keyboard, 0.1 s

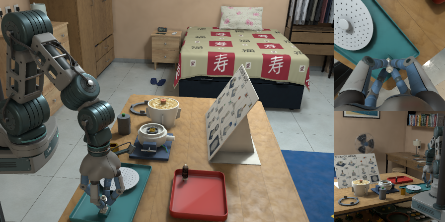R -175 618 744, 0 100 0, -17 0 -98, 18, tips 0 -19 157, 19 0 158, 0 18 157, -18 0 158. Base. Camera 675, 0 41 91, 100 -1 0

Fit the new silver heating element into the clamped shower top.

> x17 thumb 0 2 -1 index -4 0 -2 middle 0 -3 -3 ring 3 0 -2
